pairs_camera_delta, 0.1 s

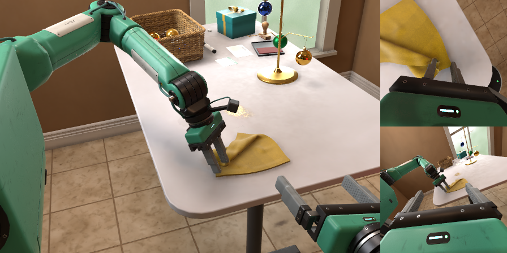R 195 90 569, -25 -46 85, 95 4 30, 110. L 75 92 937, 39 85 35, -47 51 -72, 37. Camera 1373, -7 -83 -55

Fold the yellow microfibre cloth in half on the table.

R: position x=+0 y=+0 z=+0 | L: position x=-3 y=+0 z=-6 rotation rx=+0.2 ry=-0.6 rz=+1.0 grip=+4
